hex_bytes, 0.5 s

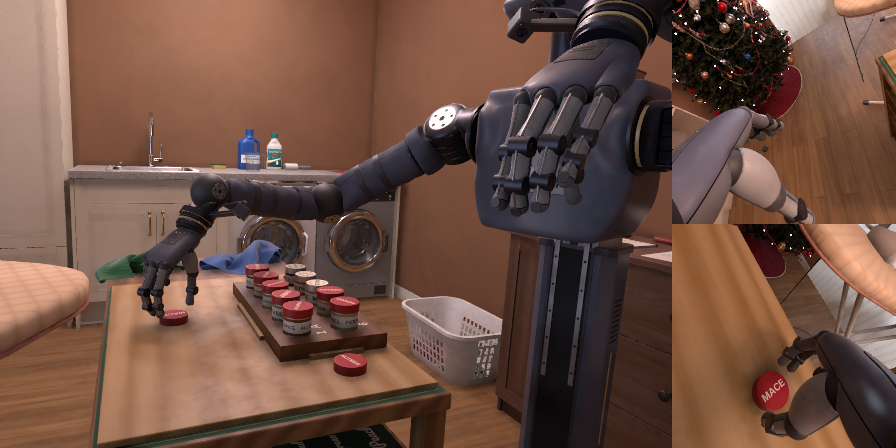R -282 292 846, 0 100 0, -52 0 -86, 59, tips 15 10 124, 24 83 125, 6 84 126, -10 40 66, -21 39 60. L 182 33 421, 0 100 0, 76 0 65, 96, tips 15 12 123, 21 -106 124, 4 -106 125, -13 -107 122, -28 -104 102. Base. Camera 334, 1 16 99, 100 -4 0

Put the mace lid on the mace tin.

8027FD8BD80080080081580184E8008007B38018007B4801800800800800800800800800800800800800000800800800800800800800800800800800800800800800800800800
